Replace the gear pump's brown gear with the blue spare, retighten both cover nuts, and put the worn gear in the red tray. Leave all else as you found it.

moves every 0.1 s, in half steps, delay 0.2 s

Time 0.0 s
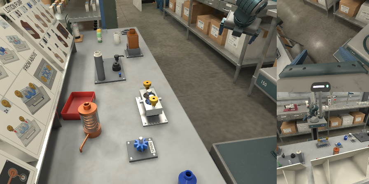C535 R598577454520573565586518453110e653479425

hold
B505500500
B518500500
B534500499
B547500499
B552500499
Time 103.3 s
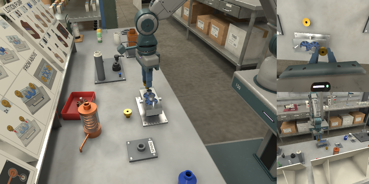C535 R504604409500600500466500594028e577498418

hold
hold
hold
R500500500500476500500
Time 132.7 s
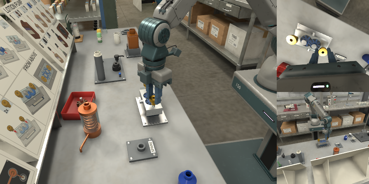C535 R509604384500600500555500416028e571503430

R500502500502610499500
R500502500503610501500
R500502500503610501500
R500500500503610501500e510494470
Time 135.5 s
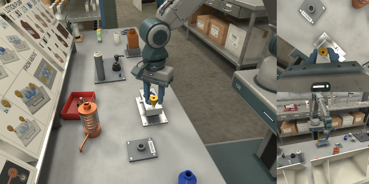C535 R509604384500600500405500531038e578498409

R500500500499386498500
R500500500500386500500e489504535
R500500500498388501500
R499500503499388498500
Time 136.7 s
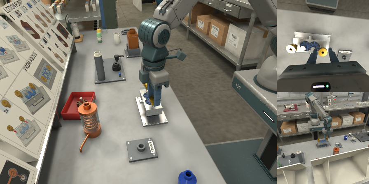C535 R509604384500600500546500411038e572502428

R500500500500388500500e484522538
R500500500500388500500
R500500500500386500500
R500500500499386498500
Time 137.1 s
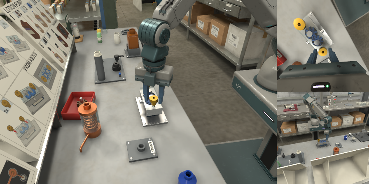C535 R509604384500600500596500473038e569506435

R500500500499386498500e481532538
R500502500500388500500
R500500500500388500500
R500500500500386500500e482536532
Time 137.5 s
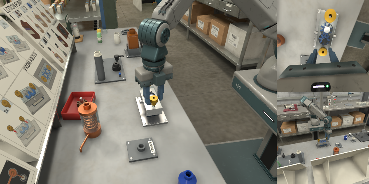C535 R509604384500600500585500553038e566512443

R500500500500386500500
R500502500499386498500
R500500500499388498500
R500500500498388501500e485538526
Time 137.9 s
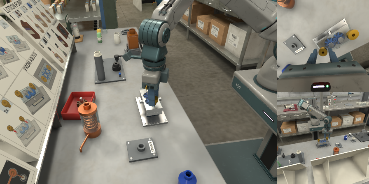C535 R509604384500600500519500598038e562519449

R500500500498386501500
R500500500500394500500
R500500500500432500500
R500500500500474500500
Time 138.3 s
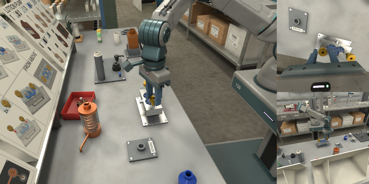C535 R509604384500600500442500581038e559526455

hold
hold
R500500500500500500462
R500500500
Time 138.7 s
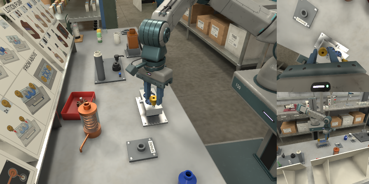C535 R509604384500600500426500568038e558528456

hold
hold
R500500500500508500500
R500500500500546500500e502492496
R500500500500588500500
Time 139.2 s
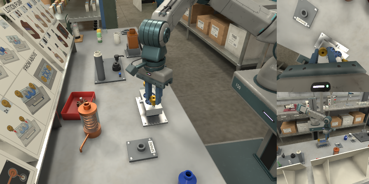C535 R509604384500600500426500568029e558528456

R500500500500608500500
R500500500500612500500
R500500500500614500500e513466475
R500500500500614500500
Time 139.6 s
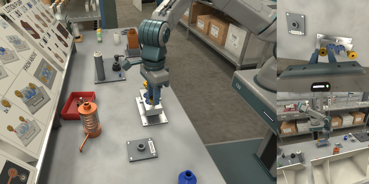C535 R509604384500600500470500595029e560524453

R500500500500612500500
R500500500500612500500e514468470
R499500498502614499500
R499500498502614499500
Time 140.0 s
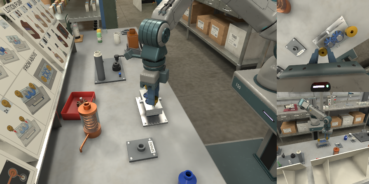C535 R509605384500600499557500582029e564515446

R499500498503614501500e515472467
R499500498503614501500
R499500498500612500500
R499500498500612500500
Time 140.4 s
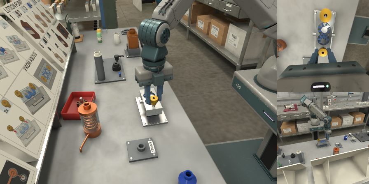C535 R509605384500600500599500513029e567509439

R499500498501614502500
R499500498501614502500e514482465
R499500498501612502500
R497500499501612502500
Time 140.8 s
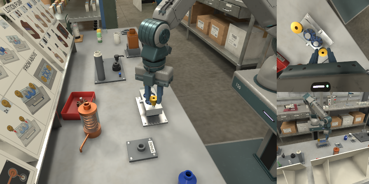C535 R509605384500600500577500436029e570504432

R497500499501614502500
R497500499503614501500
R497500499503612501500e511490468
R497500499503612501500
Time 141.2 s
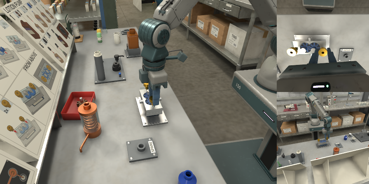C535 R510605384500600500517500401029e572502426

R497500499501614502500
R497500499503614501500
R497500499503612501500
R498500501503612501500
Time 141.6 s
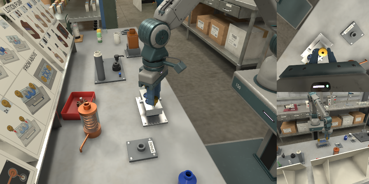C535 R510605384500600499431500427029e575499417

R498500501503614501500e509496473
R498500501501614502500
R498500501501612502500
R500500500501612502500
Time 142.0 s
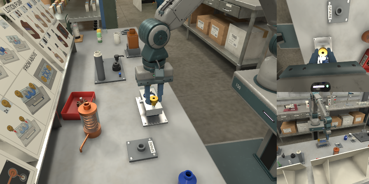C535 R509605384500600500400500490029e577498413

R500500500501614502500
R500498500501606502500
R500498500503568501500
hold
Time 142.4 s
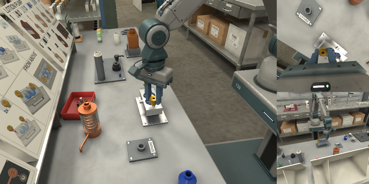C535 R509605384500600499425501566029e579498406

hold
R500498500501500502500
hold
hold
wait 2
